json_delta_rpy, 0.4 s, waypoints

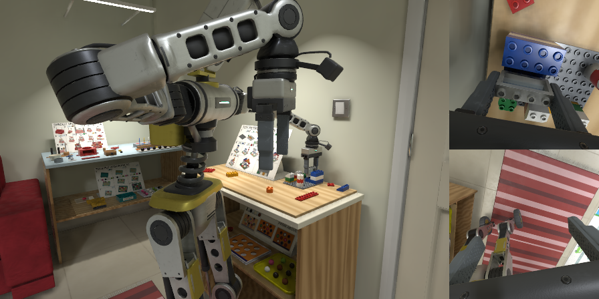R 349 -331 350, 0 0 -100, 0 -100 0, 110. L 322 634 76, 0 -1 -100, -51 -86 1, 63. Base. Camera 448 -770 442, -39 90 -18, 92 40 -2

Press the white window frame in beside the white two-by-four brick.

{"right": {"position": {"x": -0.2, "y": -0.1, "z": 0.0}}, "left": {"position": {"x": -0.5, "y": -0.1, "z": -6.1}, "rotation": {"roll": 0.2, "pitch": -0.1, "yaw": 0.0}, "grip": 0.48}, "base": {"forward": -0.1, "left": 0.0, "turn_left": 0.0}}
